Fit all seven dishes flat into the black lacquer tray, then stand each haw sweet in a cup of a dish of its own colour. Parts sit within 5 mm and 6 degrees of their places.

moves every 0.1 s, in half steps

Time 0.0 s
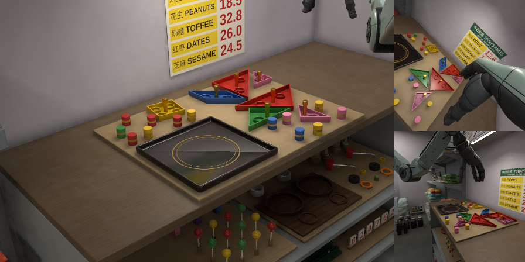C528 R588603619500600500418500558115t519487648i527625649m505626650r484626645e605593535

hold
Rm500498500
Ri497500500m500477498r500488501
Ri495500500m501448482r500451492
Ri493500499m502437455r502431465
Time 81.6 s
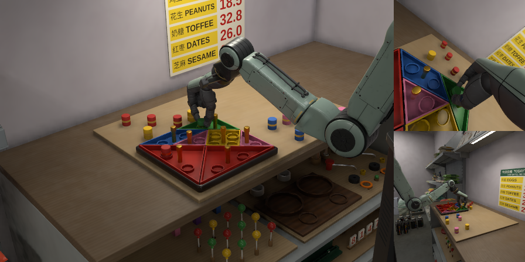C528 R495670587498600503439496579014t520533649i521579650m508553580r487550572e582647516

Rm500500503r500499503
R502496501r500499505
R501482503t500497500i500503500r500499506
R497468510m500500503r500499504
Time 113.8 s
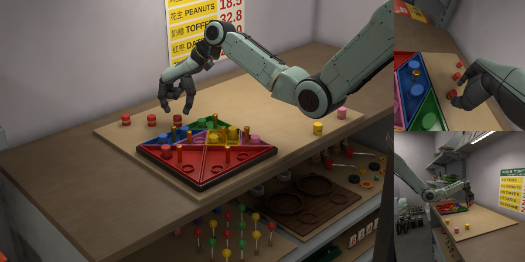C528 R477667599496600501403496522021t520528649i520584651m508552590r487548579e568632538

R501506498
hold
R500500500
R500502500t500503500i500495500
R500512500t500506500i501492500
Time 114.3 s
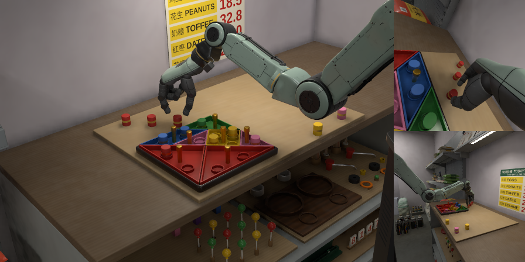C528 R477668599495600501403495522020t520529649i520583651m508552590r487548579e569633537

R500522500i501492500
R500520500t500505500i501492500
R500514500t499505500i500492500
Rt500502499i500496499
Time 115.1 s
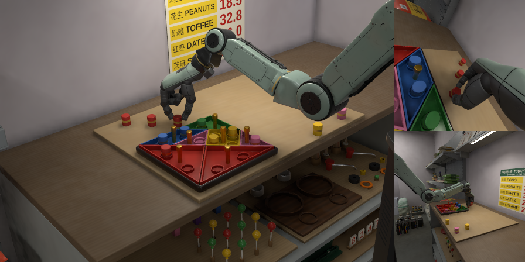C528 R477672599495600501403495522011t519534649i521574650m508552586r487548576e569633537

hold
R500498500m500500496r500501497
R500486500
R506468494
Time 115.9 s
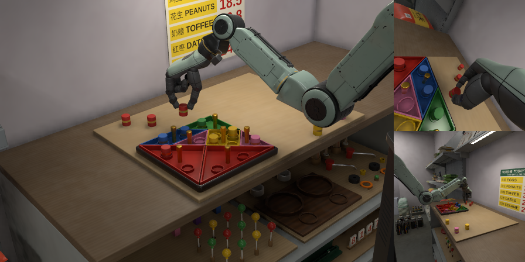C528 R483659591495600502403494523011t520534649i521574651m508553580r487550571e573637533

R562480425
R563488423
R563496421
R565500422
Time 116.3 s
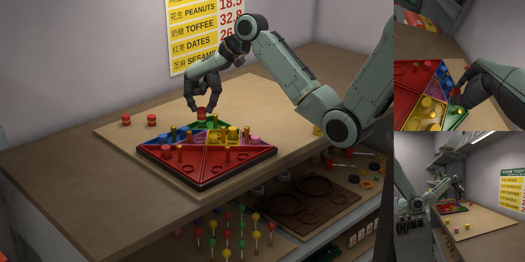C528 R497656575495600502403494523011t520534649i522574651m508553580r487550571e583646521

R564502424
R564504424
R563508423
R563514423
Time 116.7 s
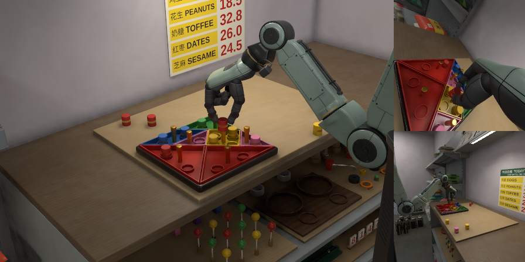C528 R511657558495600502403494523011t520534649i522574651m508553580r487550571e596651508

R560524428
R552532437
R531534462
R512530486
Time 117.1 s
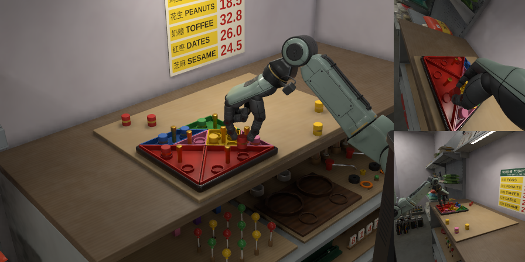C528 R521662545495600502403495522011t520534649i522574651m508553580r487550571e610654495

R502518497
hold
R500500500
hold
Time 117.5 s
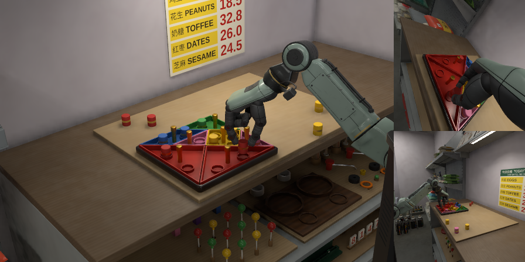C528 R522665544495600501403495522011t520534649i522574651m508553580r487550571e611654494

Rt502506499
hold
hold
R500504500
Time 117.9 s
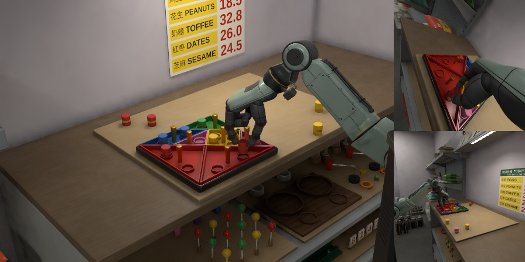C528 R522665545495600501403495522011t521534649i521574651m508553580r487550571e611654494

R502508501
R502514501
R500516500
R500514500
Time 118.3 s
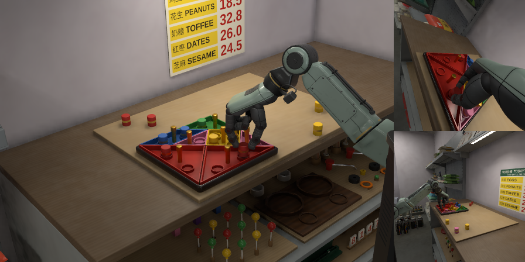C528 R522668545495600501403495522011t521534649i521574651m508553580r487550571e612654493

R501512498t500504499i500496499
R501510498t500501500i500499500
Rt500499500i500501500
hold
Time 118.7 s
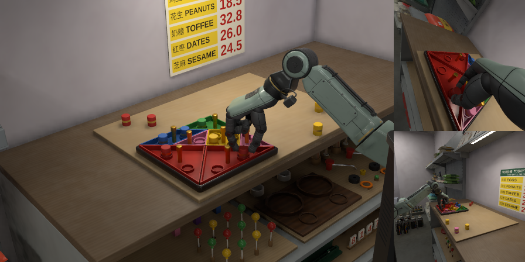C528 R522670544495600501403495522012t521533649i521575651m508553580r487550571e613654493

Rt500499500i500501500
Rt500499500i500501500
Rt500496500i499503500
Rt500496500i499506500m500500503r500499503
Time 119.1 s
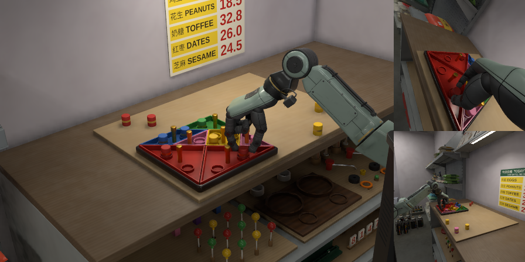C528 R522670545495600501403495522015t520531649i521577651m508553580r487550571e613654493

Rt500498500i499505499m500501504r500499505
Rt499501500m500501505r500499506
R502496501t499501500m500501504r500499505
R503480502t499499500i499502500
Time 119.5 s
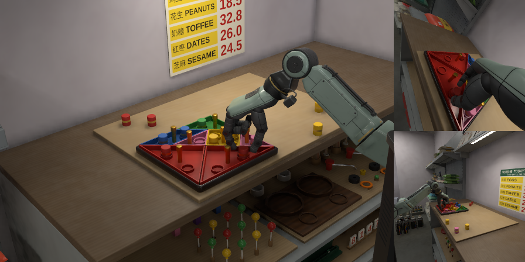C528 R522669545495600501403495522019t520530649i520582650m508553585r487549578e613654493

R515470513500506500500t500499500m499500503
R543472534500516500500r500500501
R570480551500524500500
R584486562501528498500m500499502
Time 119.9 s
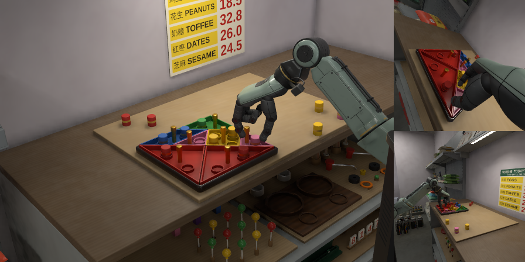C528 R531663551495600502406495533021t519529649i520584650m508553588r487548580e613654492

R587492566501530498500
R589498567499532497500
R589500567501532498500
R589500567501532498500
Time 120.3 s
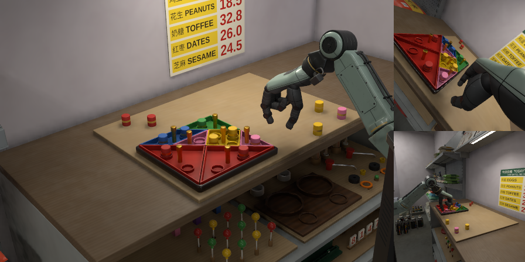C528 R548662564496600502414495551020t519529649i520584650m508552589r487548580e615654489

R590500568501532498500
R590500568501532498500
R589502567501532498500
R588502568501532498500
